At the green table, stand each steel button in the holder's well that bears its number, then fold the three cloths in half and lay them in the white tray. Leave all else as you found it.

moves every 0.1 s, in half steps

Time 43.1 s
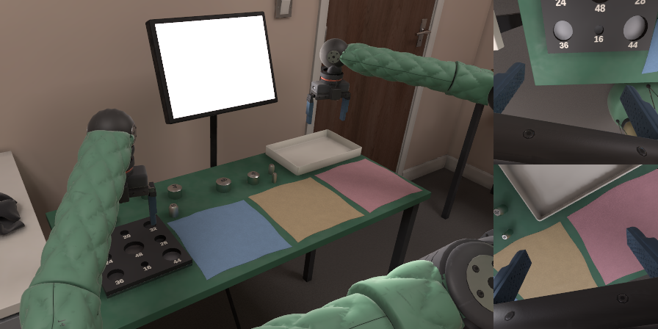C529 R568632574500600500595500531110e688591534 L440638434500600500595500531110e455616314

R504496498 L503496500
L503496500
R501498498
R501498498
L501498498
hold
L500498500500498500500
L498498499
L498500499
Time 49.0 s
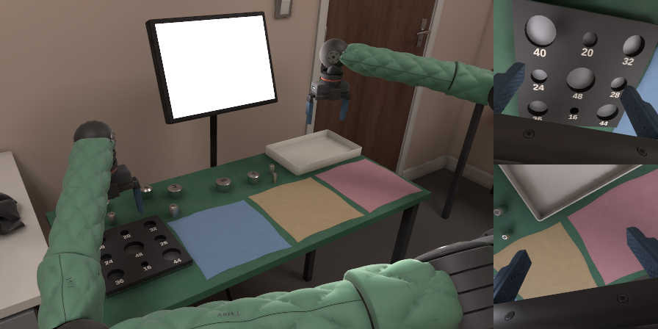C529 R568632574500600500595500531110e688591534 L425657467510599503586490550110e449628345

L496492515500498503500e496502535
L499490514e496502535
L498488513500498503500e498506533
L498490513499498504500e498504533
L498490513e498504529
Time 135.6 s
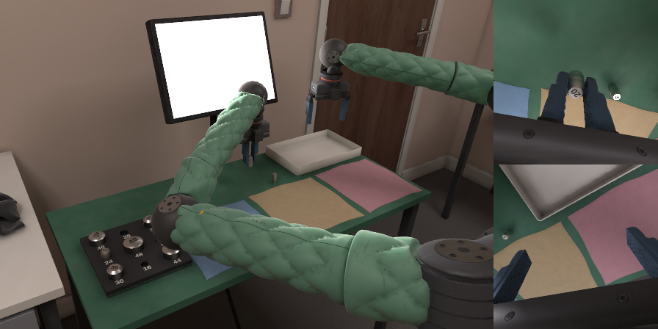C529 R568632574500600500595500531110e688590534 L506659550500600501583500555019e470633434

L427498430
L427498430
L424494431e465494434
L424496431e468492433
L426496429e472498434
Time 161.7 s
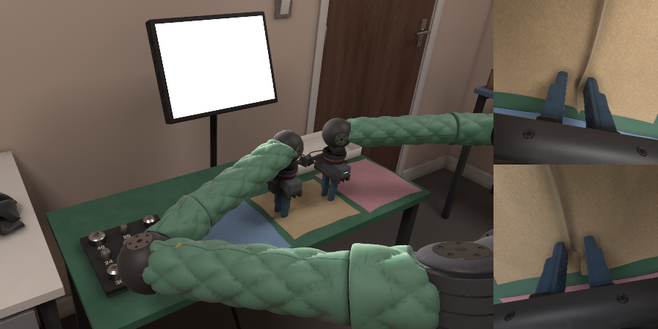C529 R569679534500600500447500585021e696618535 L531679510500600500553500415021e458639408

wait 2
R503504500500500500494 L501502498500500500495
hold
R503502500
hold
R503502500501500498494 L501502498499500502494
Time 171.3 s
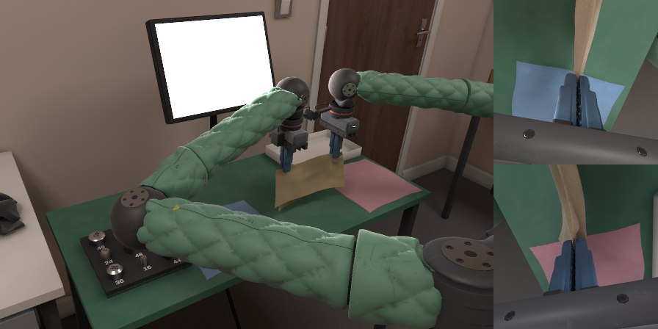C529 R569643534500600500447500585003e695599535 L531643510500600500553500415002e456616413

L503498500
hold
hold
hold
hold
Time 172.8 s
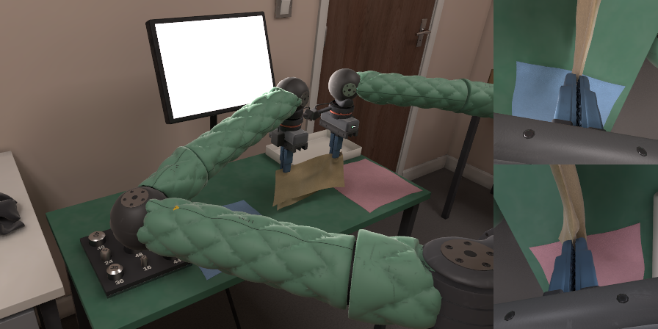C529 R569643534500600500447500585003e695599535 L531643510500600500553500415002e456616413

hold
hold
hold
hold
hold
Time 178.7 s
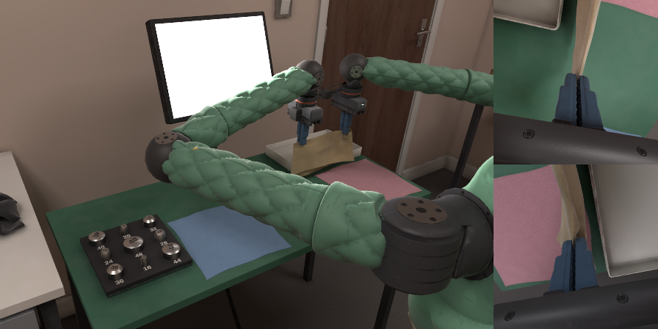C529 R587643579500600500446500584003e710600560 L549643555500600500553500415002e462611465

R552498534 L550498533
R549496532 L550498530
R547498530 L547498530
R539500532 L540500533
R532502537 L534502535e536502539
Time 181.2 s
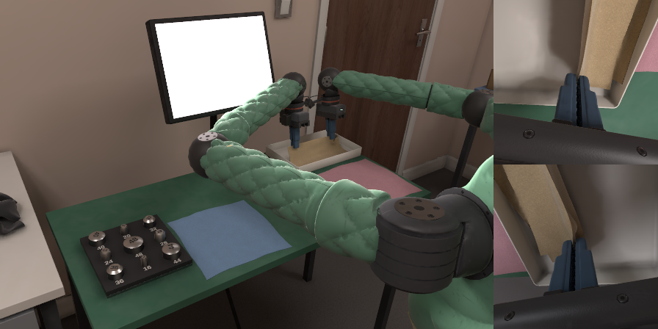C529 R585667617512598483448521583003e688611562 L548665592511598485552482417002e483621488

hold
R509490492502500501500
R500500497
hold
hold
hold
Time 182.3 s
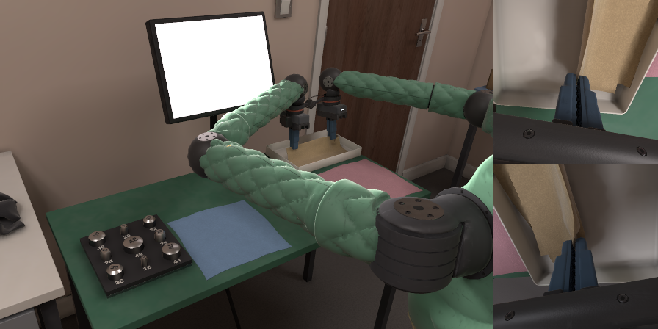C529 R585667617511598484448519583003e689611562 L548667593506599491553489416002e482621488

R492508511 L492508511514500508500
R492510511 L492510514516500509500
R493510512 L492510514516500509500
R492512514 L492512514516500509500
R492510514 L490510513513500510500
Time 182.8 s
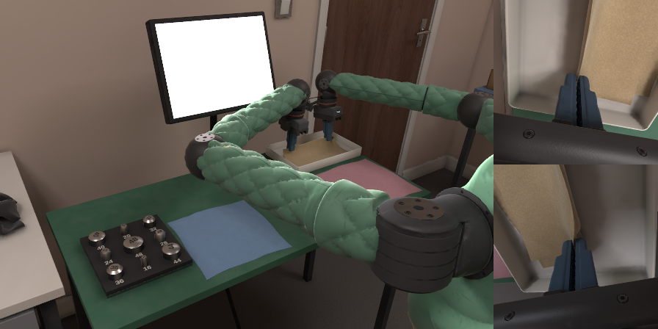C529 R583671621511598484448519583003e685613561 L545670597498600504553505415002e481622487

R490510513 L492512514513500510500
R490510513 L492510514512500507500
R492508511 L493510512511500506500
R494506511 L492508511510500507500
R496506509 L496506509508500506500
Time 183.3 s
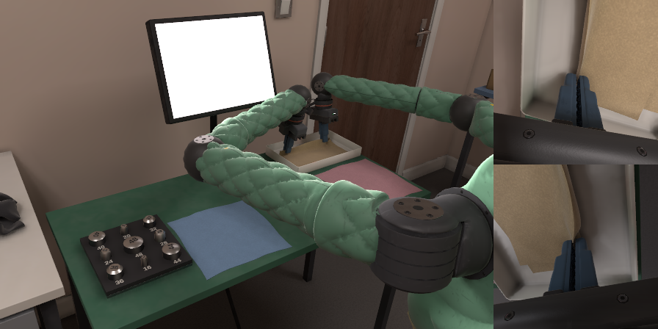C529 R580674625511598484448519583003e679615561 L542674601491599514552517417002e480622486

R497506508 L497504508505500504500
R498504503 L496504505503500502500
R499502502e470506497 L498502503503500502500
hold
hold
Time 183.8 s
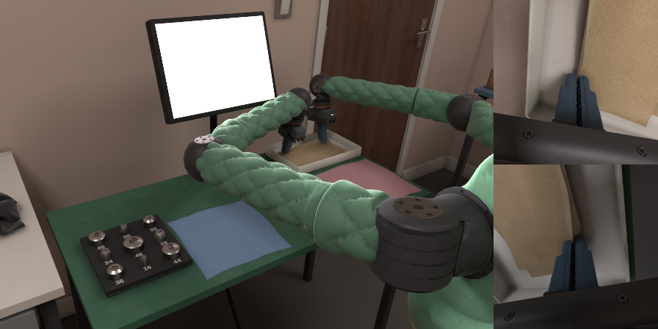C529 R579676627511598484448519583003e677615561 L541676603488598517552521417002e480623486

hold
hold
R501496498500500500519 L501496498500500500520
hold
hold
hold
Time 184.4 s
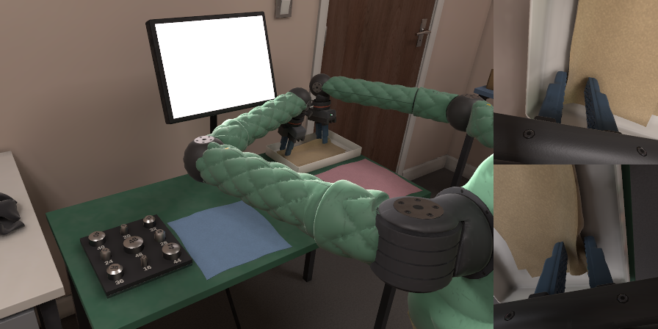C529 R579676627511598484448519583022e677615561 L541676603488598517552521417022e480623486

hold
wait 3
R501486498 L502488497
R501472498 L504476495
R505458494 L507462490e505486506
R510450487502500501506 L511454486500500500505
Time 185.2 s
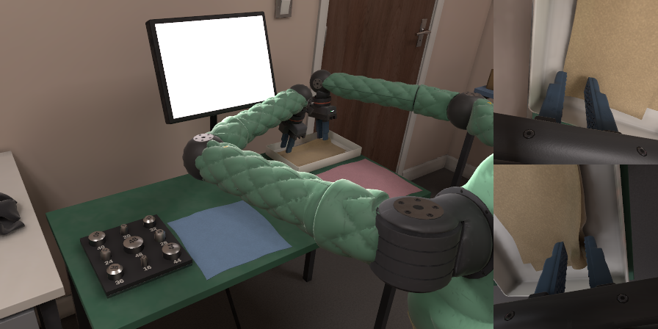C529 R579671626511598484448519583022e678612561 L542672602488598518552521417022e480620486

R516448479505500504500 L516450479497500498500
R520452470508500506517e539484502 L520450470492498494516
R525458466511498508500 L524456465490498493500
R526462462513498510508 L526462462488498493508
R523468462511498508500 L525464464488498493500
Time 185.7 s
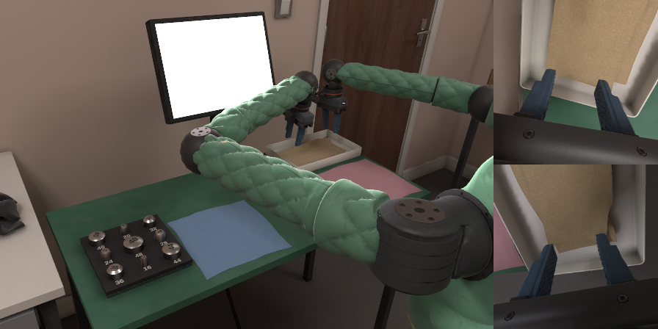C529 R585659619505600493446508584047e694607562 L547660594493599511554513417046e478616485

R522472467510498507503 L521470468490500493504
R516478475508500506500 L515478476494500495500e508494509
R510484483505500504500 L510484483495498496500
R506490489 L506488489
hold
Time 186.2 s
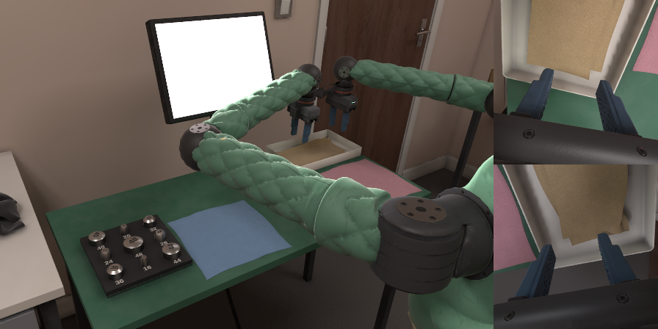C529 R589654613500600500445500584050e704605561 L551655588497600505555506417050e478614484

R500498497500500500500
hold
hold
L501496498
hold
R500496497
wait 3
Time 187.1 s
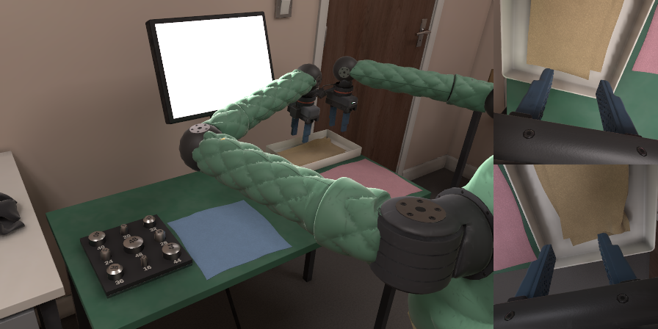C529 R589654613500600500445501584050e704605561 L551655589497600505555506417050e478614485

R508498489 L508498489
R517498478 L518500479
R526500469 L526500469497502500500
R533500462 L533500462
R540502453 L540502453498500499500
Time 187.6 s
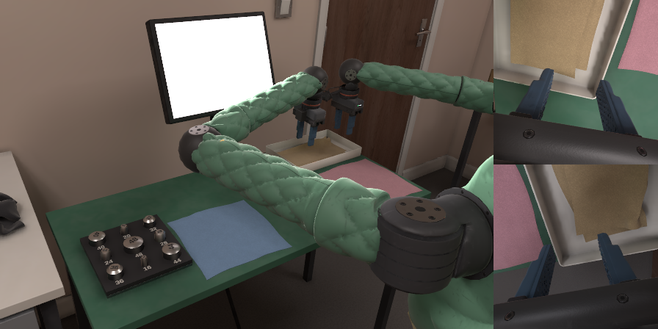C529 R594655607500600500445500584050e711606560 L556655583497600504554505416050e477615484

R548504446e550510490 L548504443
R551504438e558506486 L552504437497500498500
R554504435500502500500 L555504436
R558506433 L556508435497502498500
R558506433 L558506433e506514505
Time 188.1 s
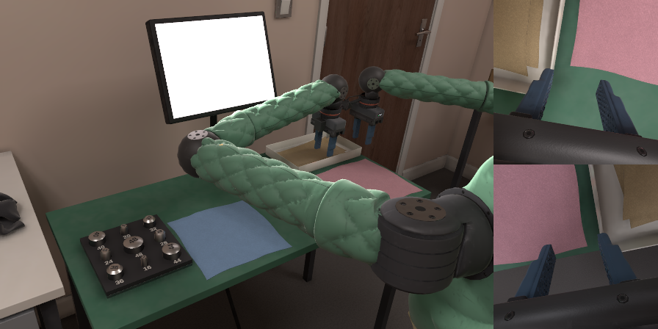C529 R606657592500600501446499584050e729607555 L569657568498600503554503416050e477618483

R558508433 L556508432497500498500e510514507
R555510434 L554510435e511518508
R550522440 L550522440e511524508
R546536445 L545536444498500499500e512532507
R533548460 L532550461e508534503
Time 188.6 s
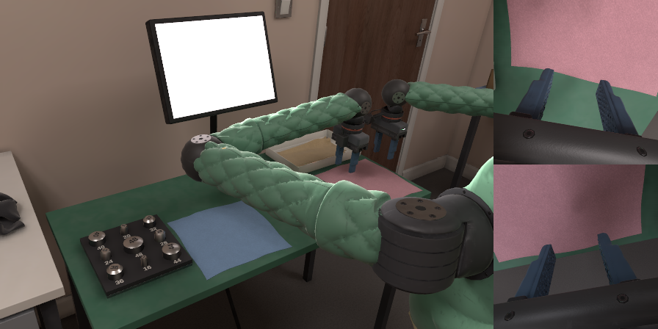C529 R621661575500600501446500584050e746610549 L584662551499600501554501416050e479623484

R519552474 L518554476e510536503
R508550486 L508550486e506536499
R502542494 L503542492e504528498
R499534494 L500532497
R500520497 L498522499
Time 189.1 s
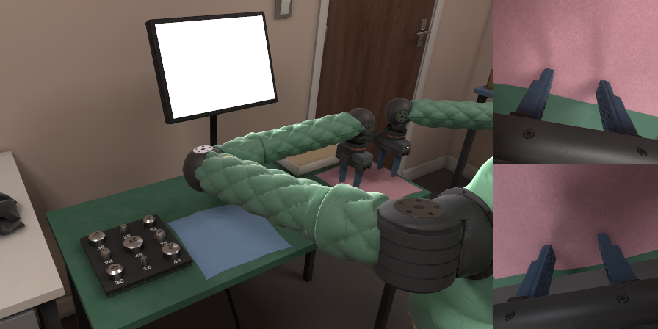C529 R626676571500600500446500584050e749616547 L588676547500600501554501416050e479629484

R500510497
L500502497
hold
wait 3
R498496499 L497496498
L495498496
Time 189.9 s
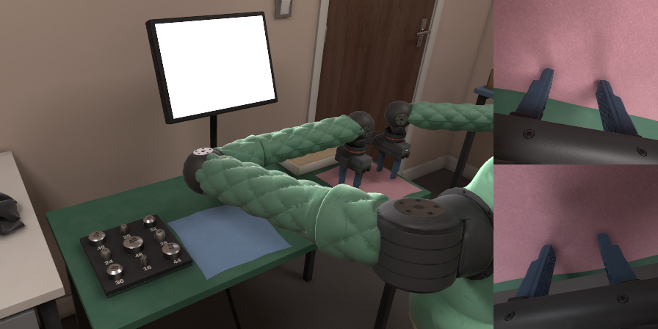C529 R626677571500600500446500584050e749617547 L588678547500600501554501416050e479630483

hold
R497498498
hold
L498496499
R501500498 L500498500
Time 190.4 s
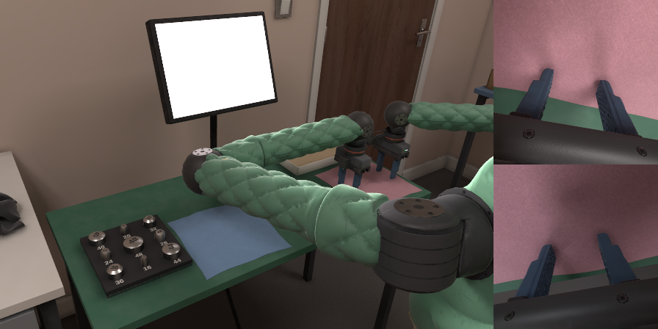C529 R625678571500600500446500584050e749617547 L587678547500600501554500416050e479630483

R503504500 L501502498
R503508500 L501504498
R501506498 L501504498
R498502499 L501504498
R498504499 L500504497
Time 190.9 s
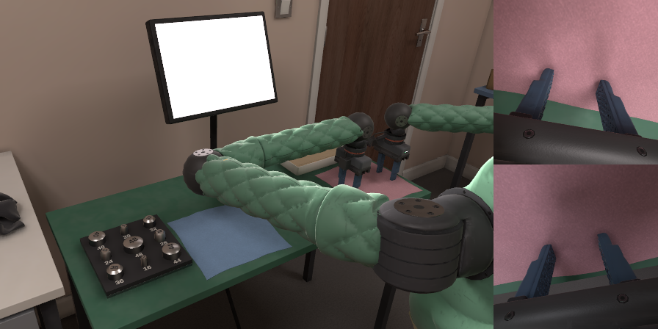C529 R626679571500600500446500584050e749618547 L588679547500600501554501416050e479631483

hold
R498502499
R498502499500500500494 L500504497500500500494
L500502497
hold
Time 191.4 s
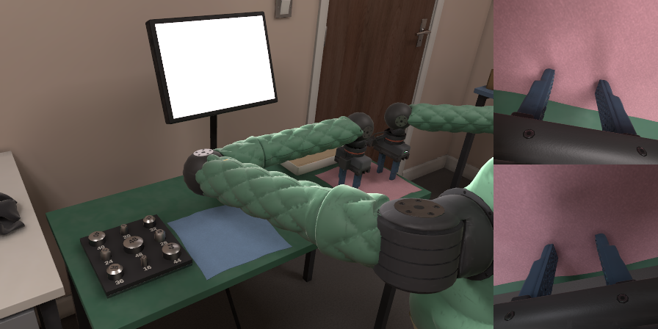C529 R626679571500600500446500584045e749618547 L588679547500600500554500416045e479631483

R500502497
hold
hold
R500502497500500500493 L498502499500500500493
hold
hold
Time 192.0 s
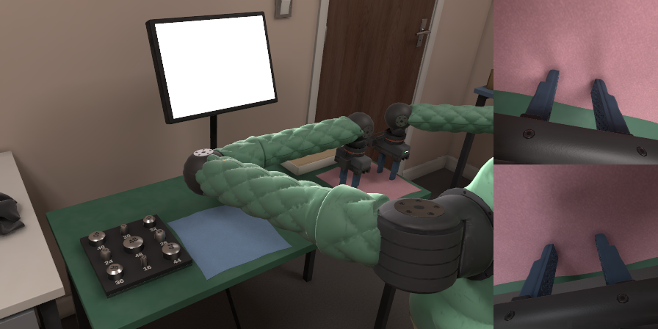C529 R626679571500600500446500584039e749618547 L588679547500600500554500416039e479631483

R500500497500500500504
R498502499500500500497
R498502499500500500490
R500502497500500500493 L498502499500500500494
hold
L500502497
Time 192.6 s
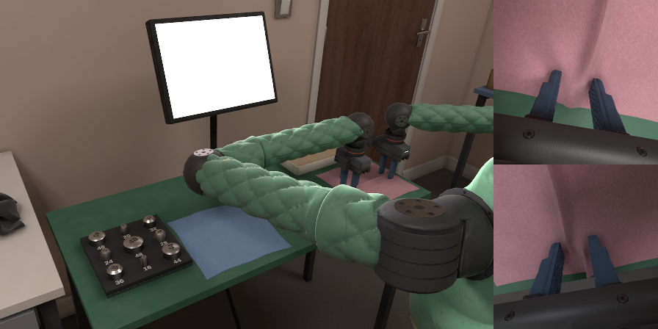C529 R626679571500600500446500584031e749618547 L588679547500600500554500416033e479631484

hold
R500502497500500500495 L500502497500500500493
hold
hold
hold
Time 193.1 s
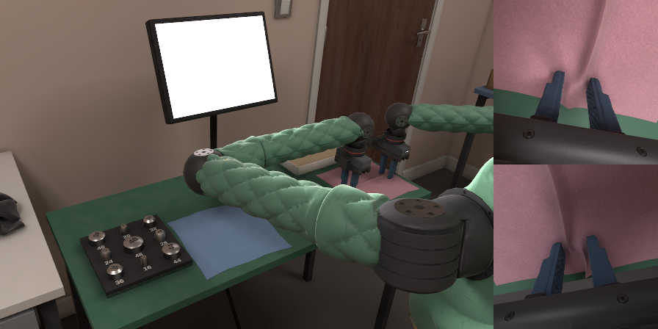C529 R626679571500600500446500584027e750618547 L588679547500600500554500416027e480631484

R498502499500500500493 L500502497501500498493
hold
hold
L498504499
R500502497500500500493 L498504499500500500493
L498502499
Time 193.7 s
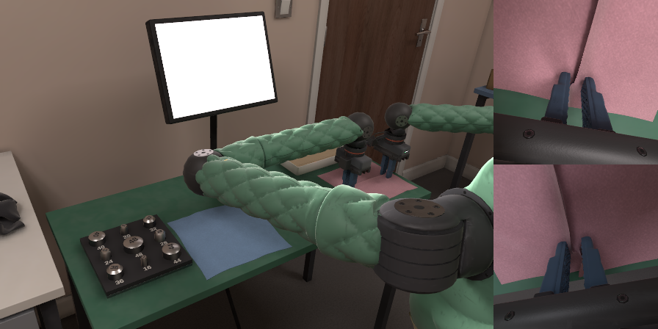C529 R626679571499600500446500584015e749618547 L588679547500600500554500416015e479631483

hold
hold
R500502497501500498493 L498502499502500501493
R500502497500500497493 L498502499502500501493
R500502497498500499495 L498502499500500500495
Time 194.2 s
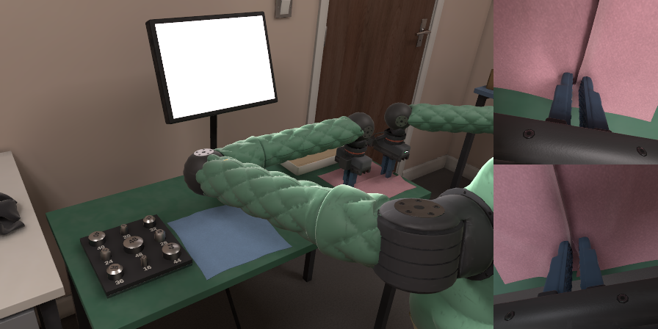C529 R626679571500600500446500584010e749618547 L588679547500600500554500416010e480631484

R500502497500502500495 L498504499500500500495
hold
R501502498500500500500 L498502499
hold
hold
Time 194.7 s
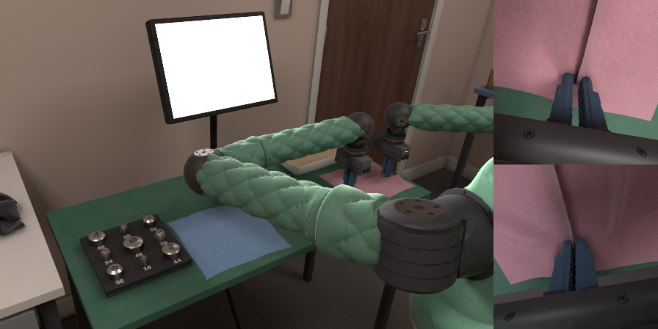C529 R626679571500600500446500584003e749618547 L588679547500600500554500416008e480631484

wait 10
L497504498
hold
L498502499
hold
hold
hold
hold
L497504498
hold
L497502498
hold
hold
hold
hold
L497504498
hold
hold
L497502498
hold
hold
L497504498
hold
L497502498
hold
hold
L497504498
hold
L497502498
hold
hold
L497504498
hold
hold
L497502498
hold
hold
R501496498 L497496498
R501490498 L497488498
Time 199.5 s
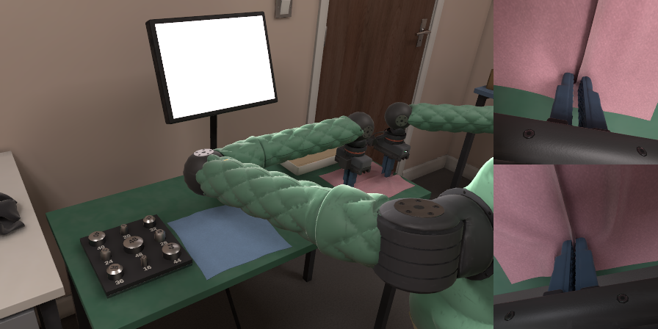C529 R626679571500600500446500584003e749618547 L588679547500600500554500416007e479631484

R500480497 L497480498
R500472497 L498474496
R501464498 L498466496
R501460498 L500460497
R501454498 L500456497
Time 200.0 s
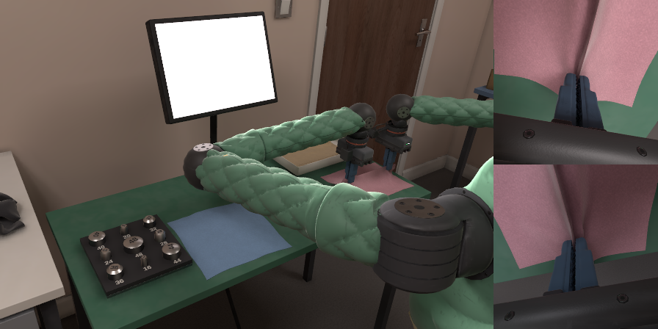C529 R626671571500600500446500584003e750615547 L588671547500600500554500416003e479628484

R500452500 L498454496
R500452500 L497452498
R500452497 L498454499
R500452497e492480504 L500452497e507494508
R500452500e492478507 L498452496e505480506
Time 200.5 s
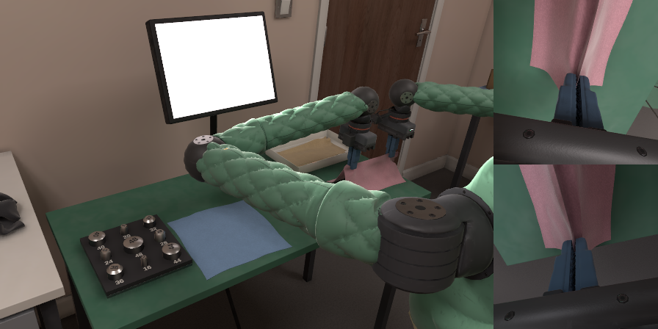C529 R626659571500600500446500584003e749610547 L588658547500600500554500416003e480623486

R501452498 L498454496e499468504
R500452497 L498454499
R500456497 L500458497
R500456500 L500458497
R500464500e492484504 L500466497e500478503
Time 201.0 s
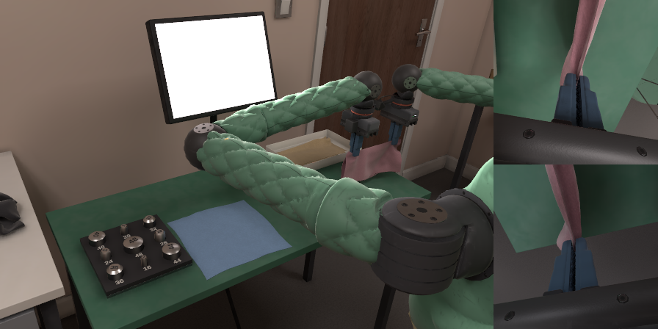C529 R626647571500600500446500584003e749606547 L588647547500600500554500416003e480615487

R500468497 L500470497e497468500
R500476497 L498478496e499468502
R498482499 L497484498e498476499
L498490499e502484501
hold
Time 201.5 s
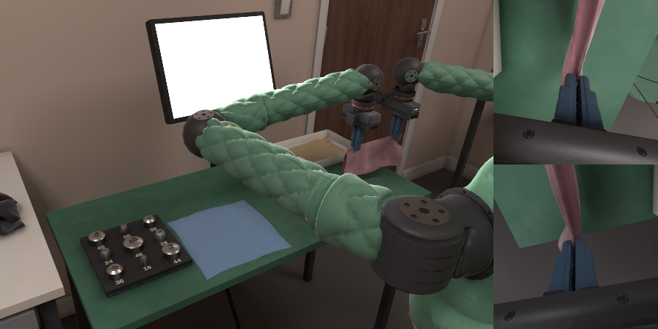C529 R625643571500600500446500584003e748602547 L588643547500600500554500416003e480606486

R501498498
hold
hold
L498496496
hold
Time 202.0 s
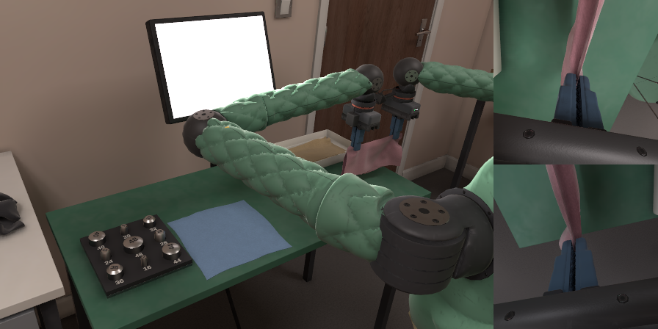C529 R626643571500600500446500584003e749602547 L588643547500600500554500416003e480606486

hold
hold
hold
hold
hold
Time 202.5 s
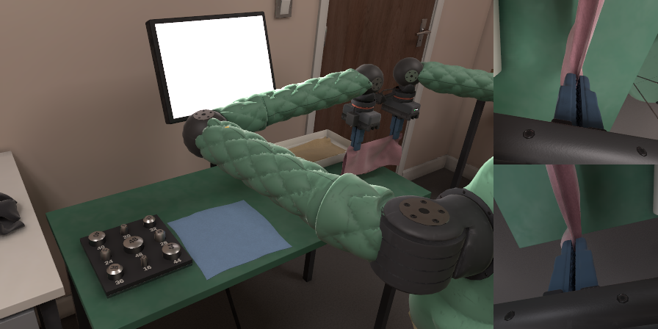C529 R626643571500600500446500584003e749602547 L588643547500600500554500416003e480606486

hold
hold
hold
hold
hold
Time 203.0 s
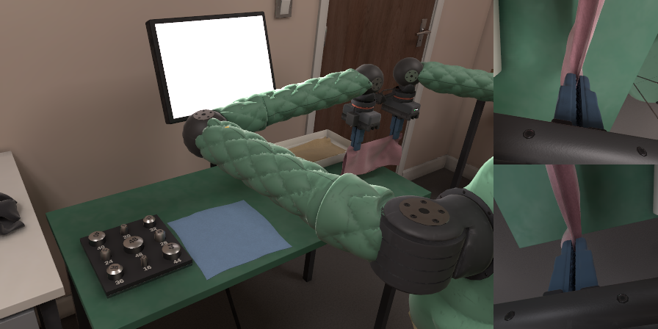C529 R626643571500600500446500584003e749602547 L588643547500600500554500416003e480606486

hold
R495498504 L493500502
R490498507 L487500508
R483500512 L480502513
R478500519 L477502518
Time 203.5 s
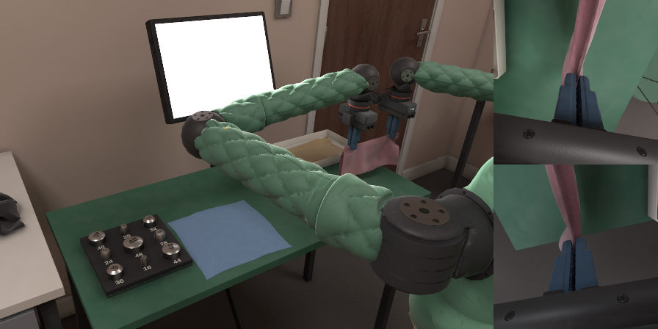C529 R623644573500600500446500584003e746603549 L585644549500600500554500416003e479606486

R473502522 L470502523
R469502524 L468502526
R466504529 L464504528
R464504531 L463504530
R466504532 L464504531
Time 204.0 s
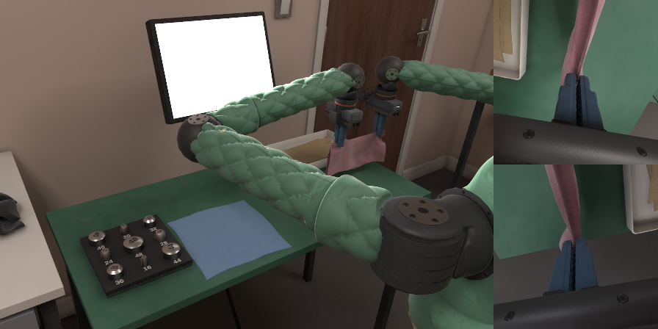C529 R614645582500600499446500584003e737604552 L577645558500600500554500416003e477608484

R466504532 L463504532
R467504530500500500500e450502517 L464504531502500501500
R467504530498498499500 L464504531505500504500
R470504530497500498500 L467504530506500505500e498500499
R471506528498500496500 L470506530508500503500
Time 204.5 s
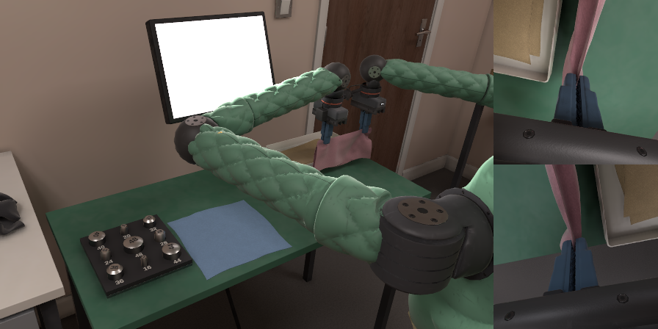C529 R605647591501600497446503584003e726604556 L568647567498600503554504416003e475608482

R476508529500500497500 L473508530506500505500
R477510528498500499500 L474508528505500504500
R480510530497500498500 L478508529505500504500
R481510528 L480510527505500504500
R484510525498500499500 L482512524505500504500
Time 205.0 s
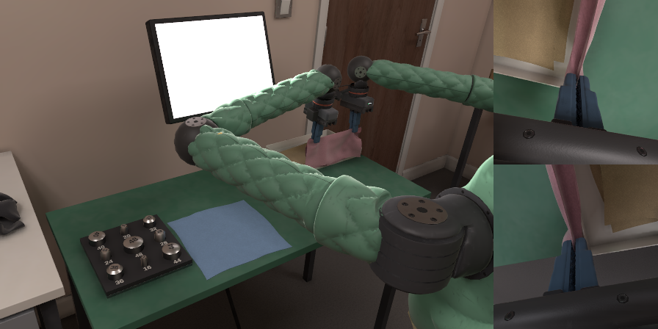C529 R599651599503600494446506584003e717605559 L562651575495600507553509416003e475609482

R483512522498500499500 L483514522505500504500
R485516524500500497500 L483518522505500504500
R485518524500500497500 L483520522505500504500
R484518521498500499500e460512507 L484520521505500504500
R487518520498500499500e462512507 L484518521505498504500
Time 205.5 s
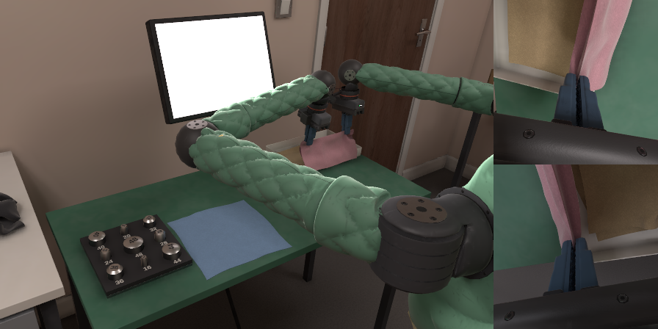C529 R595656605505600492446509584003e709607560 L558656581493599511553513416003e476611483

R486518522498500499500e460512507 L484518521506500502500
R486520522497500498500 L483518522506500502500e508508509
R486518522 L483516522503500502500e512510511
R486518522498500499500 L483516522503500502500e513516512
R486516522500500497500 L484518521505500504500e512512511
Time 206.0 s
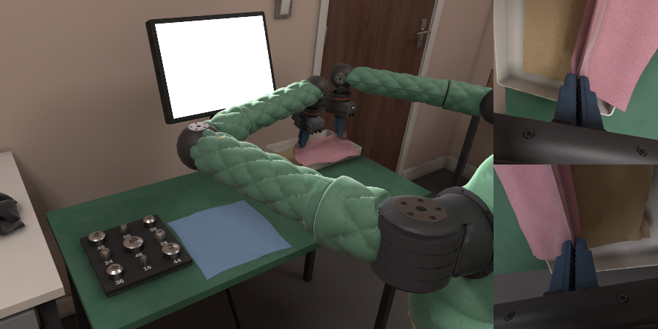C529 R590662612506599489446513583003e701609561 L553662588491598515553518417003e477613483

R486520522500500497500 L484520521505500504500
R485516524498500499500 L486516522503500502500
R488512523 L486514522503500502500
R487514520 L486514519
R488514519 L487514518
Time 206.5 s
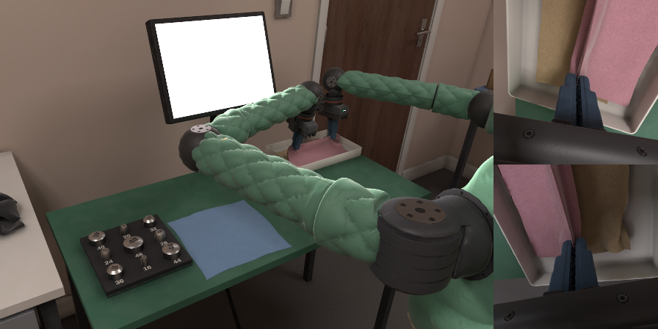C529 R586668619507599488446514583003e693612562 L548667595489598517553521417003e478615484

R488514519 L488514519
R490512517 L488514516
R492512514 L489512514
R493510512 L490510513
R493508512 L492506511
